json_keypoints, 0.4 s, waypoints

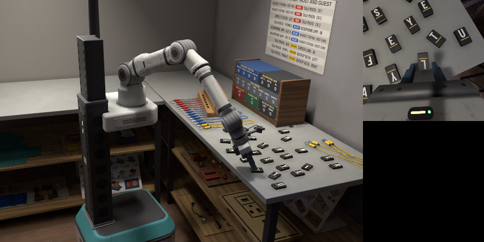R 333 -679 31, 42 -22 -88, -47 -88 -1, 44. Base. Camera -636 -1766 796, 46 81 -38, 88 -48 3
{"arm": {"points": [282.9, -652.3, 136.3, 348.4, -650.7, 30.8, 318.2, -706.9, 30.5]}, "base": [0.0, 0.0, 0.000]}

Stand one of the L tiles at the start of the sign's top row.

{"arm": {"points": [284.9, -654.3, 119.9, 350.5, -652.3, 14.5, 320.6, -708.7, 14.2]}}
